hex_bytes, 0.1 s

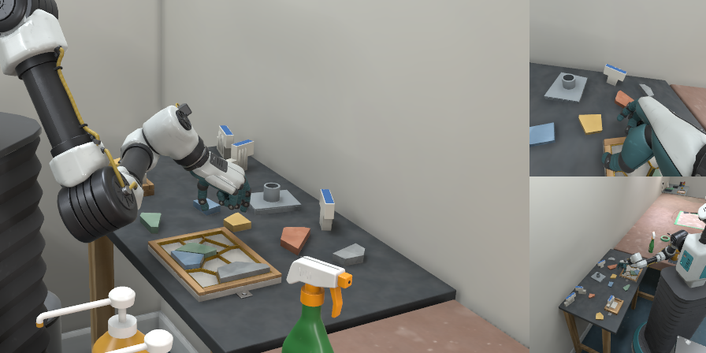R -50 693 1623, 0 95 31, 100 0 1, 41, tips 15 8 124, 15 85 125, 6 43 74, -10 40 66, -21 39 59. Camera 764, 2 36 93, 100 -4 0

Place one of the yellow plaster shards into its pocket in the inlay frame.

8A286083F839716717929800800800800800800800800800800800800800800800
